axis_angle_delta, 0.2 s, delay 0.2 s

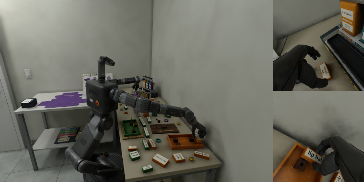R 255 -808 62, 0 0 -100, 74 -67 0, 24, tips 15 27 124, 24 65 125, 6 66 125, -10 43 56, -22 42 51. L 701 204 67, 18 -7 -98, -36 -93 0, 68, tips 15 -5 124, 24 -88 126, 6 -88 125, -10 -40 66, -21 -39 60. Base. Camera -713 -1121 719, 69 65 -32, 69 -73 0

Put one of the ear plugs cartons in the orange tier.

right position: 0.0 -0.1 -0.1; rotation: -0.12 -0.66 -0.75 0.7; gripper: 0.9; thumb: 0.1 1.1 -0.3; index: 0.0 -0.5 -0.1; middle: 0.0 -0.5 -0.2; ring: 0.0 -0.1 0.1; little: 0.1 0.0 0.0
left position: 0.0 -0.1 -0.8; rotation: 0.22 -0.02 -0.98 0.5; gripper: 6.8; thumb: 0.0 0.0 0.0; index: 0.0 -0.1 0.0; middle: 0.0 0.0 0.0; ring: 0.0 0.0 0.0; little: 0.0 0.0 0.0
base: 0.0 0.0 0.0
